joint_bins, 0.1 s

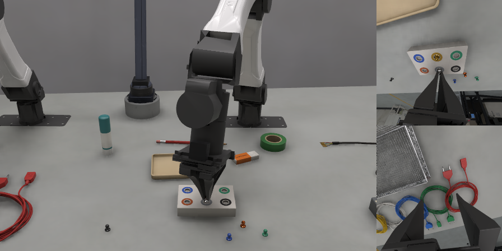R joints 0 29 70 85 88 1, 398 -296 116, -7 3 -100, 2 100 3, 75. L joints 19 22 96 43 90 -1, 438 173 38, 29 -10 -95, 33 94 0, 6. Camera 1019 147 474, -89 -1 -45, -2 100 0

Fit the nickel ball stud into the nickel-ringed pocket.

128 128 128 128 128 128 255 128 128 130 126 128 128 10
